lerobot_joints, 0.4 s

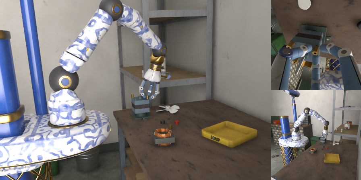R joints -8 33 16 98 8 57 134, 460 214 119, -21 21 -96, -46 -88 -9, 22, tips 0 -19 146, 16 10 146, -16 9 147. Torso joints 513. Base. Camera 117 -959 420, 22 95 -21, 97 -24 -5
{"j1.pos": -7.7, "j2.pos": 32.9, "j3.pos": 16.1, "j4.pos": 98.1, "j5.pos": 8.2, "j6.pos": 57.2, "j7.pos": 133.6, "grip.pos": 15, "thumb_x.pos": 0.0, "thumb_y.pos": -18.9, "thumb_z.pos": 146.4, "index_x.pos": 15.9, "index_y.pos": 9.7, "index_z.pos": 146.1, "middle_x.pos": -16.4, "middle_y.pos": 9.0, "middle_z.pos": 146.5, "t1.pos": 513.3, "forward.pos": 0.0, "left.pos": 0.0, "turn_left.pos": 0.0}

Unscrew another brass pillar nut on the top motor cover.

{"j1.pos": -7.3, "j2.pos": 33.0, "j3.pos": 16.6, "j4.pos": 98.0, "j5.pos": 7.6, "j6.pos": 57.2, "j7.pos": 131.2, "grip.pos": 6, "thumb_x.pos": 0.0, "thumb_y.pos": -12.0, "thumb_z.pos": 146.4, "index_x.pos": 11.1, "index_y.pos": 6.5, "index_z.pos": 146.2, "middle_x.pos": -8.9, "middle_y.pos": 5.7, "middle_z.pos": 146.6, "t1.pos": 513.3, "forward.pos": 0.0, "left.pos": 0.0, "turn_left.pos": 0.0}
